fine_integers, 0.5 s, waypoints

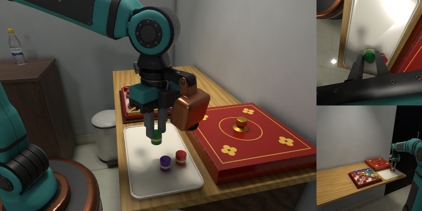R 531 -183 92, 0 -1 -100, 80 60 -1, 26. Camera 499 -579 366, 8 88 -46, 100 -10 0
53124,-18255,9242,-14078,-28069,131,2610

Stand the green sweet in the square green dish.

55271,1752,9242,-14076,-28048,5,2310
